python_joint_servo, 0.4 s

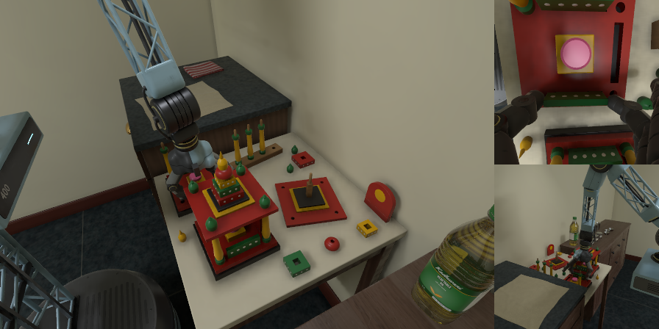R joints -22 42 -29 131 76 28 -74, 546 13 824, 5 14 -99, 100 1 6, 85, tips 0 -56 176, 30 105 172, 0 52 178, -30 95 177. Torso joints 533. Base. Camera 504 -579 1364, 24 74 -63, 93 -36 -7
arm.servo_j([-0.392, 0.733, -0.506, 2.289, 1.328, 0.482, -1.289])
arm.gripper.move(0.085)
arm.move_thumb(0.000, -0.056, 0.176)
arm.move_index(0.030, 0.105, 0.172)
arm.move_middle(0.000, 0.052, 0.178)
arm.move_ring(-0.030, 0.095, 0.177)
torso.move(0.533)
base.move(0.000, 0.000, 0.000)

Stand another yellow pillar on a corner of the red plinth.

arm.servo_j([-0.404, 0.715, -0.521, 2.292, 1.296, 0.490, -1.258])
arm.gripper.move(0.095)
arm.move_thumb(0.000, -0.061, 0.176)
arm.move_index(0.030, 0.122, 0.160)
arm.move_middle(0.000, 0.058, 0.178)
arm.move_ring(-0.030, 0.117, 0.163)
